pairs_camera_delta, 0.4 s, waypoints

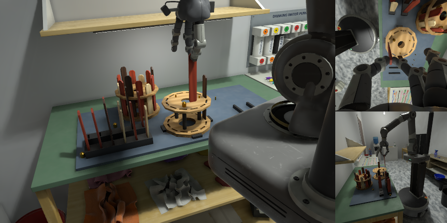R 81 -191 780, 3 85 52, -31 -49 81, 0, tips 0 -14 175, 30 94 177, 0 9 178, -30 94 176. Base. Camera 521, -6 -89 -46

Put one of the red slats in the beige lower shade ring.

position x=+8 y=+72 z=+39 rotation rx=+0.6 ry=+1.3 rz=+0.0 thumb thumb_x=+0 thumb_y=+12 thumb_z=-5 index index_x=+0 index_y=+0 index_z=+0 middle middle_x=+0 middle_y=-21 middle_z=-10 ring ring_x=+0 ring_y=+0 ring_z=+0 | base forward=+0 left=+0 turn_left=+0.0
